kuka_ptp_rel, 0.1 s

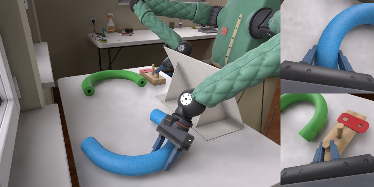R joints 101 23 -120 137 -126 106 150, 558 -79 77, 59 -41 -70, -57 -82 0, 17. L joints -52 121 18 105 -126 35 84, 796 583 24, 54 18 -82, 30 -95 -1, 57. Torso joints 554. Base. Camera 1000 1052 497, -26 -87 -43, -96 28 0

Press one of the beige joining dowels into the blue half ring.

R: PTP_REL {A1 0.06, A2 -0.05, A3 0.14, A4 -0.03, A5 0.16, A6 0.04, A7 -0.05}
R: GRIP(0.2)
L: PTP_REL {A1 -0.02, A2 0.02, A3 0.01, A4 -0.05, A5 0.01, A6 -0.02, A7 -0.03}
L: GRIP(47.4)
